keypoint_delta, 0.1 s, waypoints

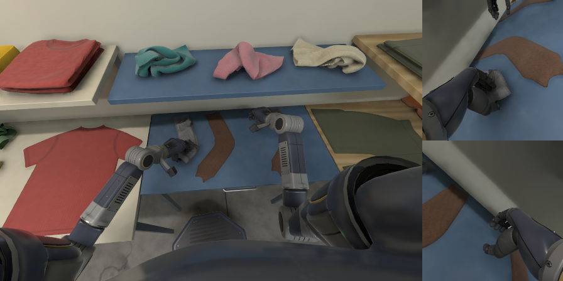R 204 591 461, -5 98 20, -24 -20 95, 45, tips 15 17 125, 21 77 126, 4 77 125, -13 77 121, -28 79 109. L -131 645 320, 8 99 11, -60 14 -79, 32, tips 15 -24 125, 21 -71 126, 4 -71 125, -12 -71 121, -28 -72 109. Base. Head -10 58. Camera 1464, 0 85 53, 100 0 0

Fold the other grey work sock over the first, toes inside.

R500500500499500504501502496t500500500i500500500m500500500r500500500l500500500 L501502501503499504497501495t500497500i500503500m500504500r500504500l500504500 B501500501
